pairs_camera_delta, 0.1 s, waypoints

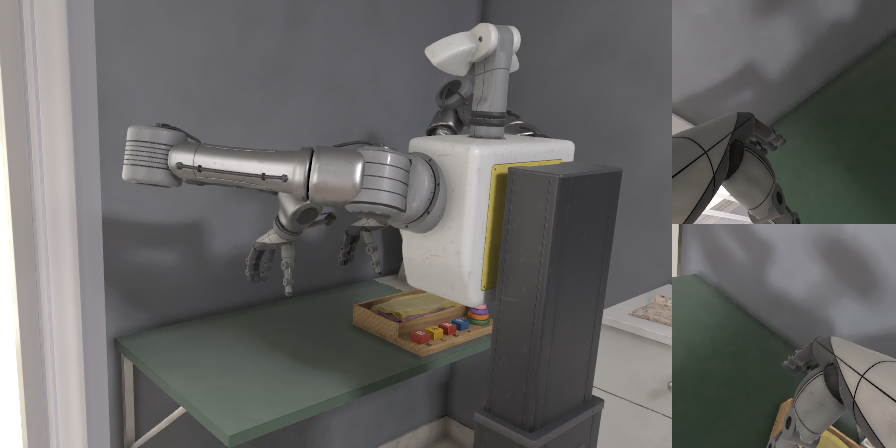R 59 106 1611, -4 98 21, -65 -18 74, 104, tips 9 -10 133, 25 112 135, 7 112 136, -12 113 132. L -138 135 1443, -4 98 21, 65 19 -74, 104, tips 9 10 133, 25 -111 135, 7 -113 136, -12 -113 131. Base. Camera 669, 4 -98 -22

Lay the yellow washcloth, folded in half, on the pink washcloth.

R: position x=-7 y=+1 z=-6 rotation rx=+0.0 ry=-0.2 rz=+0.2 thumb thumb_x=+0 thumb_y=+0 thumb_z=+0 index index_x=+0 index_y=+0 index_z=+0 middle middle_x=+0 middle_y=+0 middle_z=+0 ring ring_x=+1 ring_y=-1 ring_z=+0 | L: position x=-7 y=+0 z=-7 rotation rx=-0.1 ry=-0.1 rz=+0.0 thumb thumb_x=+0 thumb_y=+0 thumb_z=+0 index index_x=+0 index_y=-2 index_z=+0 middle middle_x=+0 middle_y=+0 middle_z=+0 ring ring_x=+0 ring_y=+0 ring_z=+0 | base forward=+0 left=+0 turn_left=+0.0
